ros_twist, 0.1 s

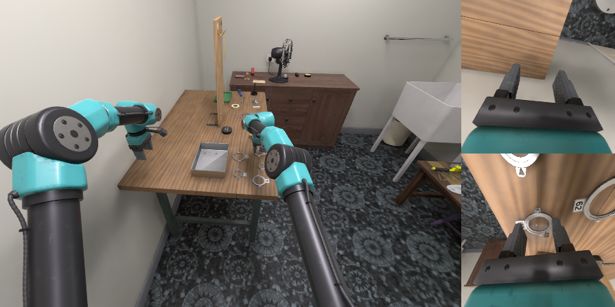R 873 -248 37, 11 0 -99, 2 100 0, 47. L 741 300 166, 1 0 -100, -98 18 -1, 60. Camera 55 -8 692, 77 -7 -63, -10 -100 0

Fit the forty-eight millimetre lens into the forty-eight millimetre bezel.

right_twist: {linear: {x: 0.005, y: -0.001, z: -0.050}, angular: {x: 0.00, y: 0.00, z: 0.00}}
right_gripper: {position: 0.043}
left_twist: {linear: {x: 0.000, y: 0.000, z: 0.000}, angular: {x: 0.00, y: 0.00, z: 0.00}}
left_gripper: {position: 0.060}
